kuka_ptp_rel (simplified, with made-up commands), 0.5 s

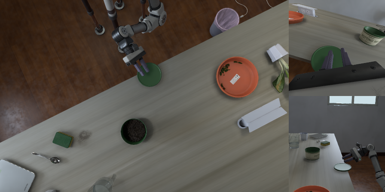R joints -8 20 91 136 43 -99 108, 521 -369 769, 89 -30 -34, -16 -91 38, 26. Torso joints 484. Camera 647 -547 1750, -5 7 -100, 81 58 0

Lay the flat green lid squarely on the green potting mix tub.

PTP_REL {A1 -13.79, A2 1.36, A3 22.15, A4 2.39, A5 10.09, A6 2.00, A7 -24.58}
